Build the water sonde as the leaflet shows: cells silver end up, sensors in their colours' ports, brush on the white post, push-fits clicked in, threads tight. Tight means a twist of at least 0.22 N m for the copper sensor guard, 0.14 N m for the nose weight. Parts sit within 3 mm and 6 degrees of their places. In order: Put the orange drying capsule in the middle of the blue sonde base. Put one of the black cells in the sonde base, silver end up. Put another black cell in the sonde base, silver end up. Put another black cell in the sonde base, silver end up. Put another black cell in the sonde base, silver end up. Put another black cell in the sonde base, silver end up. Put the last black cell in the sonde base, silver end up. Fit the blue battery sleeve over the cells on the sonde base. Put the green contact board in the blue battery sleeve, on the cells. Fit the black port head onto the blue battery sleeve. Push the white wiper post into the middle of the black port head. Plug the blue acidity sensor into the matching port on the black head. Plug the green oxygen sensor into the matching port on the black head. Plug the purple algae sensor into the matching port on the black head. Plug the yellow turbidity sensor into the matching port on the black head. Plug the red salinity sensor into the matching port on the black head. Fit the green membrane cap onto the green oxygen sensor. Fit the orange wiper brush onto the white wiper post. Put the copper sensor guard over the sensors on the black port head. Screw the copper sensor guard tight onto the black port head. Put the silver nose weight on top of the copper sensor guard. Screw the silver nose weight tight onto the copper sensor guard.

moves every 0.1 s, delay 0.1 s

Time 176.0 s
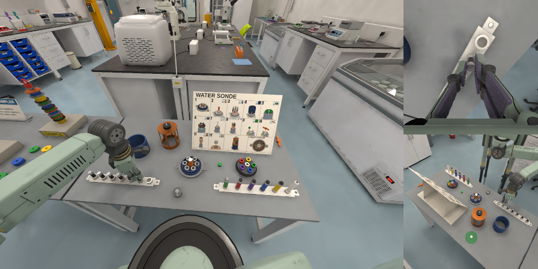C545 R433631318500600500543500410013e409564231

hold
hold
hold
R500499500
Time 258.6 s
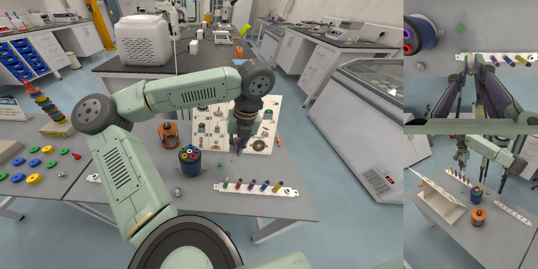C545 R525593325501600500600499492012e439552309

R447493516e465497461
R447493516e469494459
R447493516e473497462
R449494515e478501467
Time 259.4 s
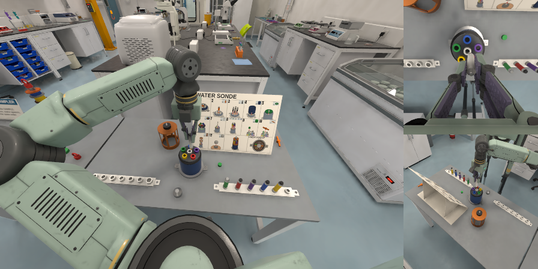C545 R488592336500600500600500492012e419551282

hold
hold
hold
R500503500
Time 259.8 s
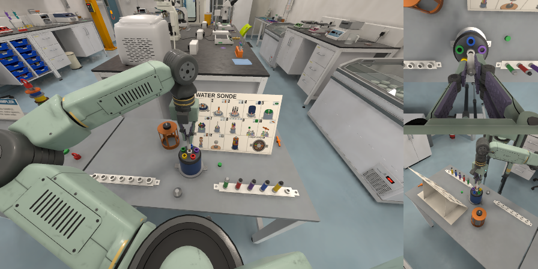C545 R488592336500600500600500492012e419551282

R500506500
R501507500
R501507500
R500507500
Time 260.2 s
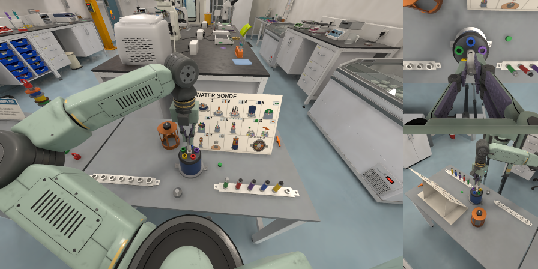C545 R488595336500600500600500492012e419552282

R500508500
R500509500
R500509500
R500509500
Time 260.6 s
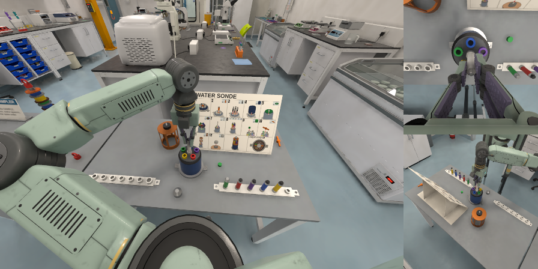C545 R488597336500600500600500492012e418553282

R500511500500500500500
hold
hold
R501504500
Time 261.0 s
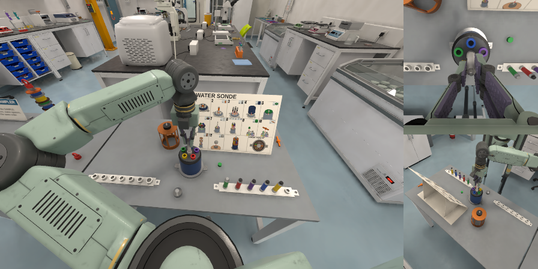C545 R488597337500600501600500492012e418554282

R501498500
R501497500
hold
R501496500
hold
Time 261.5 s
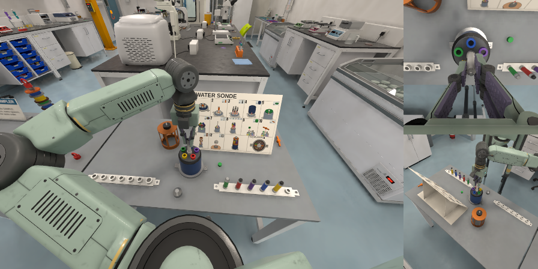C545 R488597336500600500600500492012e418553281

R501496500500500500510
R501496500500500500509
hold
hold
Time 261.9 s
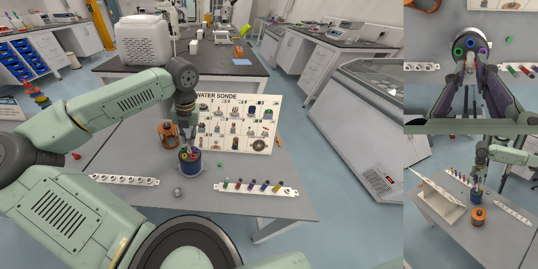C545 R488596336500600500600500492022e419553282

R500499500
R500490500
R501479499
R504470498
